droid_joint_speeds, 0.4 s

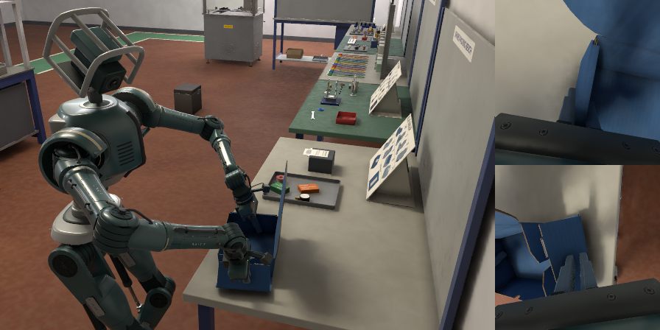R joints 81 51 -104 89 101 -48 31, 514 -208 70, 15 40 -90, 3 -91 -40, 10. L joints 68 32 -96 95 44 -66 75, 520 124 23, 42 0 -91, 1 -100 0, 9. Torso joints 429. Base. Camera 631 -1226 903, -10 90 -42, 99 12 1

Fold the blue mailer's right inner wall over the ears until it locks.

[0.27, -0.22, -0.14, 0.17, -0.40, -0.28, 0.60, 0.66, 0.00, 0.00, 0.00, 0.00, 0.00, 0.00, 0.00, 1.00, -0.001, 0.000, 0.000, 0.000]
